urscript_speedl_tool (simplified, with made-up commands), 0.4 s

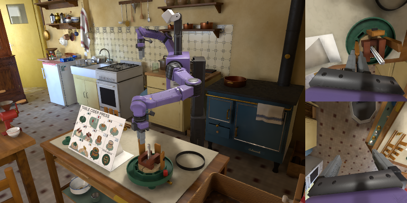R -106 308 1944, 0 100 0, -14 0 -99, 94. L -83 609 1027, 1 100 0, 55 0 -84, 11. Base. Camera 794, -1 35 94, 100 4 0

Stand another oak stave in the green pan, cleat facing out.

right: speedl(in_tool([0.000, 0.000, 0.000, 0.00, 0.00, 0.00]), a=5)
right: rq_move(0)
left: speedl(in_tool([0.000, 0.001, 0.026, 0.00, 0.00, 0.00]), a=5)
left: rq_move(255)
set_base([0.000, 0.000, 0.000])
